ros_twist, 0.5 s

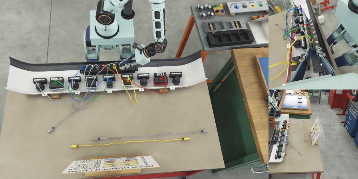R 262 88 85, 1 -71 -71, -100 0 -1, 22. Base. Camera 1012 35 1397, -41 7 -91, 7 100 5

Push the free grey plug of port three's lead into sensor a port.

twist: {linear: {x: 0.115, y: 0.093, z: 0.102}, angular: {x: 0.40, y: 0.05, z: 0.30}}
gripper: {position: 0.028}
cmd_vel: {linear: {x: 0.000, y: 0.000}, angular: {z: 0.000}}
